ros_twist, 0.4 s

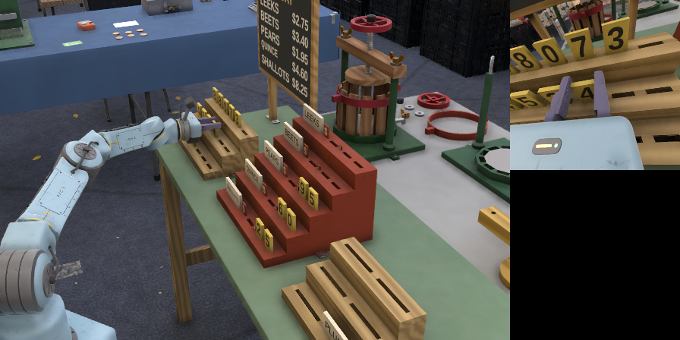R 895 66 109, 76 -65 -6, -65 -76 -1, 34. Base. Camera -555 -861 893, 77 42 -48, 47 -88 -3

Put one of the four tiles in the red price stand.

twist: {linear: {x: 0.000, y: 0.001, z: 0.011}, angular: {x: 0.00, y: 0.00, z: 0.00}}
gripper: {position: 0.000}
cmd_vel: {linear: {x: 0.000, y: 0.000}, angular: {z: 0.000}}
